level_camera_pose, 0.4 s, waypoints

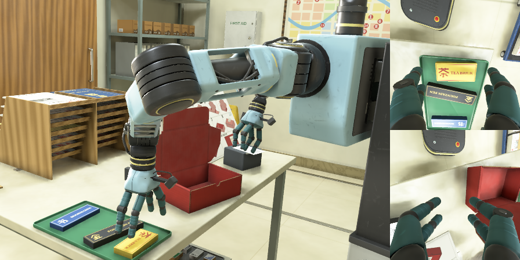R 200 381 1357, -27 93 -25, -67 -37 -64, 50, tips 19 -33 131, 19 33 131, -19 33 131, -19 -33 131. L -108 436 860, 0 100 1, -46 1 -89, 112, tips 18 66 131, 19 -66 131, -19 -66 131, -19 66 131. Base. Camera 516, 1 23 97, 100 -5 0
R550595589473593475433463436050t500500500i500500500m500500500r500500500 L473609465500600501454501411112t500500500i500500500m500500500r500500500 B500500500

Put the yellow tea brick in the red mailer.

R550595590473593475433463436044t500501500i500498500m500498500r500501500 L473609464500600500454500411112
